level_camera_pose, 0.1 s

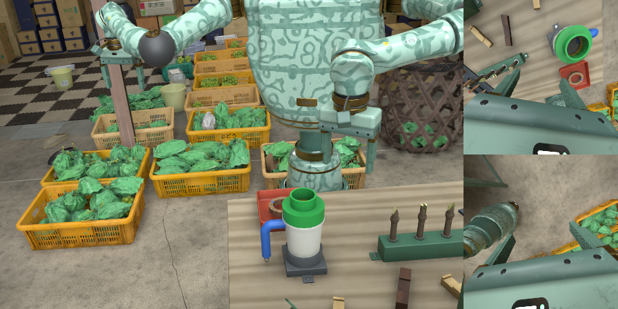R -379 430 1364, 0 100 0, -95 0 30, 110. L 203 458 808, 0 100 1, -83 0 56, 80. Base. Camera 706, -4 46 89, 100 8 0
R405607591500600500405500530110 L551615452500600501417500556080 B500500500

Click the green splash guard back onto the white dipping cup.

done
